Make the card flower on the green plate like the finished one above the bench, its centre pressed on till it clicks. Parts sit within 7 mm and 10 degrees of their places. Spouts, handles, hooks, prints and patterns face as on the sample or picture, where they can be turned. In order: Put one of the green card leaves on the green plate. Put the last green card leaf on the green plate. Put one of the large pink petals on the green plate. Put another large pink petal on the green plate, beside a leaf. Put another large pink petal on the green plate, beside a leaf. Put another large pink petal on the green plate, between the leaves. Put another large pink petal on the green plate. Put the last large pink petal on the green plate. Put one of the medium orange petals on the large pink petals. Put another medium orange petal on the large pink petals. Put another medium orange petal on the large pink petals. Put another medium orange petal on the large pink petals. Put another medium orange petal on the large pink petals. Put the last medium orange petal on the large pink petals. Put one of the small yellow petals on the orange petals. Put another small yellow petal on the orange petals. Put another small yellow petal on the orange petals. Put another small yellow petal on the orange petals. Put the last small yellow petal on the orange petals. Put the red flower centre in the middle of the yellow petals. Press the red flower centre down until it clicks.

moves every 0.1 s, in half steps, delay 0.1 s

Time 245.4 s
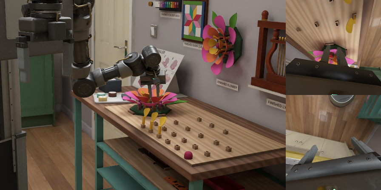C513 R447546474500600500558500581110e389463461 L514613709512591540401508513022e435593683

L499510413495536504500
L499512413495536504500
L499512415496536506500
L499512420494536506500
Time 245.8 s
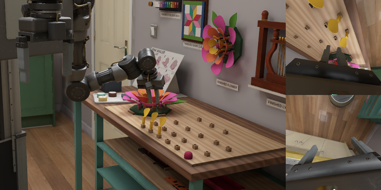C513 R447546474500600500558500581110e389463461 L514616691519592534407505538022e432596675

L501514425494536506500
L502518429494536506500
L503520433495536508500
L503520437493536509500
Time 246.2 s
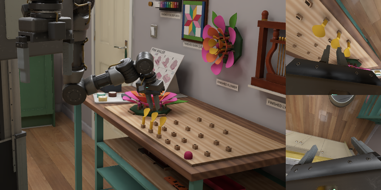C513 R447546474500600500558500581110e389463461 L514619676522594525420503560022e431598667

L504524446493536509500
L505528454493536509500
L504532463495536510500
L504532471495534510500
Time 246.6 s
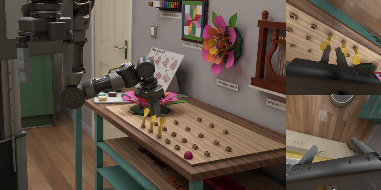C513 R447546474500600500558500581110e389463461 L515624666521597515438501578022e431599658

L504532482496532508500
L505528490496526506500
L502522495498518505500
L504516499499510503500
